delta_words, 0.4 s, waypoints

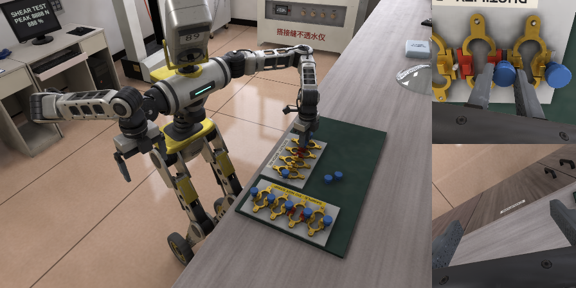R -244 584 642, 0 100 0, 75 0 67, 110. L 292 823 991, 0 100 0, 69 0 72, 26. Base. Camera 881, -5 63 78, 100 8 0

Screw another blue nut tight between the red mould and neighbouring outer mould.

R right 0 L right 0 cw 1 open 14 B500500500
